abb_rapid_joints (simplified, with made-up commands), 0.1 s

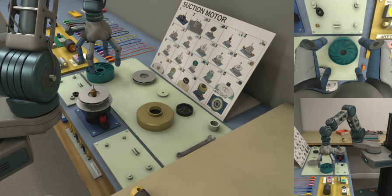R joints 35 -68 26 97 0 57 0, 537 124 879, 0 0 -100, 84 54 0, 126, tips 0 -73 158, 72 0 157, 0 73 158, -72 0 157. Torso joints 538. Base. Camera 22 -642 1349, 58 57 -58, 71 -71 1
MoveAbsJ [35.4,-68.2,26.3,97.1,0.0,56.8,0.2], v10, fine, tool0;
g_MoveTo 126.2;
Set_thumb [0.0,-72.6,157.8];
Set_index [72.4,0.0,157.5];
Set_middle [0.0,72.6,157.5];
Set_ring [-72.1,0.0,157.5];
Set_torso [537.6];
Set_base [0.0,0.0,0.0];

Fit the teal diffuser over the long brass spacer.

MoveAbsJ [35.4,-68.2,26.3,97.1,0.0,56.9,-0.3], v20, fine, tool0;
g_MoveTo 126.1;
Set_thumb [0.0,-72.9,157.7];
Set_index [72.0,0.0,157.9];
Set_middle [0.0,72.9,158.0];
Set_ring [-72.0,0.0,158.1];
